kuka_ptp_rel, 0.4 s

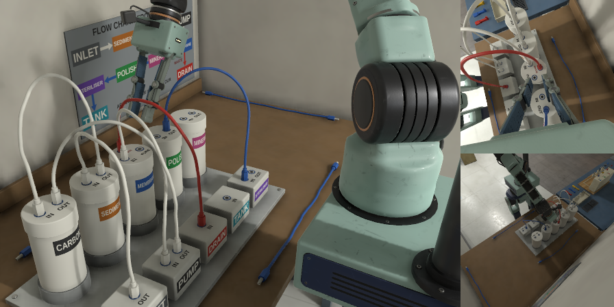R joints 55 44 50 91 -5 62 -97, 536 -61 254, 2 47 -88, 100 -5 0, 26. Torso joints 434. Base. Camera -51 606 626, 43 -77 -48, -87 -49 1

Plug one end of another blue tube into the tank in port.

PTP_REL {A1 -5.27, A2 -16.43, A3 -8.35, A4 13.72, A5 -1.17, A6 -10.55, A7 26.16}
